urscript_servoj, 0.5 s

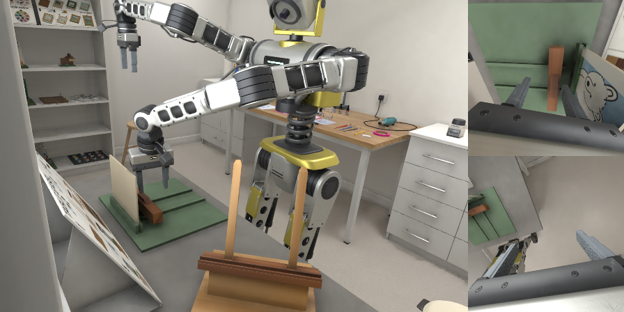R joints 110 -7 89 81 71 97 105, 422 -476 389, 0 0 -100, 0 -100 0, 110. L joints 85 1 -113 58 -73 63 136, 498 -31 107, -7 -14 -99, 99 -12 -5, 58. Torso joints 479. Base. Camera 774 778 525, -53 -77 -35, -84 54 5
servoj([1.9264, -0.1239, 1.5482, 1.4057, 1.2318, 1.6906, 1.8342]) # right
rq_move(0) # right
servoj([1.4863, 0.0216, -1.9743, 1.0134, -1.2719, 1.1054, 2.3745]) # left
rq_move(119) # left
set_torso([0.479])
set_base([0.000, 0.000, 0.0000])

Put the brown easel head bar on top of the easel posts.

servoj([1.9266, -0.1249, 1.5481, 1.4070, 1.2316, 1.6908, 1.8338]) # right
servoj([1.4381, -0.0935, -2.0062, 0.8897, -1.3129, 1.0221, 2.5988]) # left
